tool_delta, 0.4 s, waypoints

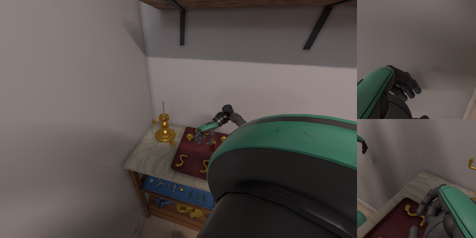R 133 469 434, -16 88 -45, -99 -15 5, 10, tips 18 29 106, 18 65 108, 6 44 74, -10 40 66, -22 39 60. L -346 616 -73, -1 100 -5, 68 -3 -73, 39, tips 15 -20 124, 21 -74 125, 4 -74 126, -12 -75 122, -28 -76 109. Base. Head -46 34. Camera 603, 1 57 82, 100 -1 0

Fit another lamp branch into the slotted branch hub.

R474460594532473462501t500500500i500500500m500500499r500500500l500500500 L500500500t500500500i500500500m500500500r500500500l500500500 B500500500
